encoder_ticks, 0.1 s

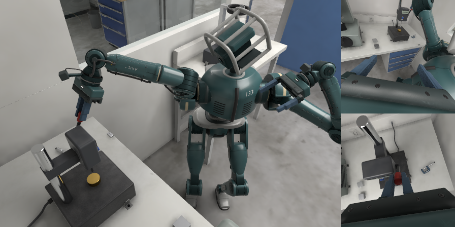R joints 133 -2 78 79 68 85 -41, 368 -595 380, 35 -36 -86, -71 -70 1, 19. L joints 80 39 -10 133 -67 89 26, 260 91 368, 23 -85 -47, -97 -26 -1, 110. Torso joints 347. Camera 965 -285 933, -74 0 -67, 0 100 0
3561,2027,2932,2948,2826,3014,1576,19,2960,2491,1931,3563,1289,3065,2343,110,347

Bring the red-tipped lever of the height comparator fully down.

3554,1987,2932,3034,2831,2994,1533,0,2960,2491,1931,3563,1289,3065,2343,110,346
